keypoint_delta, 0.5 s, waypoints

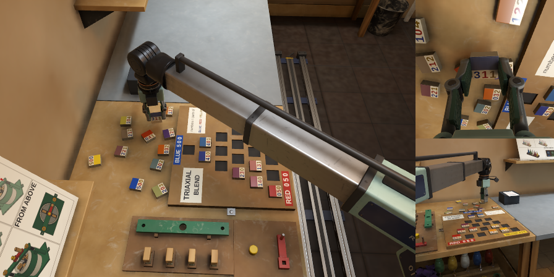R -166 776 685, 0 100 0, 99 0 16, 35. Base. Camera 842, 0 80 60, 100 0 0

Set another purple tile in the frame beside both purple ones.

R608497446524501474476501527 B500500500
